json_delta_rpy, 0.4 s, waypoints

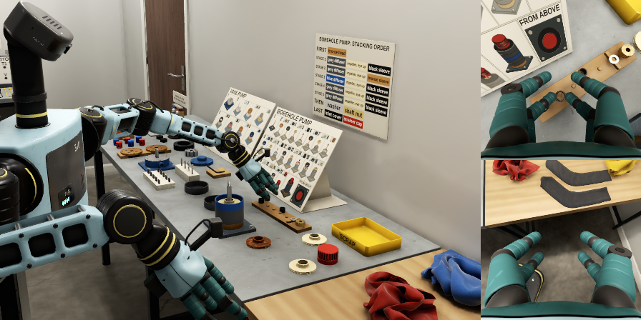R 477 -328 240, 60 22 -77, 34 -94 0, 56, tips 19 -36 131, 19 36 131, -19 36 131, -19 -36 131. L 535 633 64, 64 1 -77, 2 -100 0, 27, tips 19 22 131, 19 -22 131, -19 -15 131, -19 15 131. Base. Camera 549 -1050 708, -6 95 -30, 100 7 0

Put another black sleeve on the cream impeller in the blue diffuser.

{"right": {"position": {"x": -0.4, "y": -0.8, "z": -0.1}, "rotation": {"roll": 0.0, "pitch": 0.0, "yaw": -0.8}, "thumb": {"thumb_x": 0.0, "thumb_y": 0.4, "thumb_z": 0.1}, "index": {"index_x": 0.0, "index_y": 1.2, "index_z": -0.3}, "middle": {"middle_x": 0.0, "middle_y": 0.9, "middle_z": -0.2}, "ring": {"ring_x": 0.0, "ring_y": -0.1, "ring_z": 0.1}}, "left": {"position": {"x": -45.1, "y": -60.4, "z": 72.7}, "thumb": {"thumb_x": 0.0, "thumb_y": -0.4, "thumb_z": 0.5}, "index": {"index_x": 0.0, "index_y": -0.6, "index_z": -0.3}, "middle": {"middle_x": 0.0, "middle_y": 13.4, "middle_z": -5.0}, "ring": {"ring_x": 0.0, "ring_y": -14.4, "ring_z": -5.9}}, "base": {"forward": -0.1, "left": -0.1, "turn_left": 0.0}}
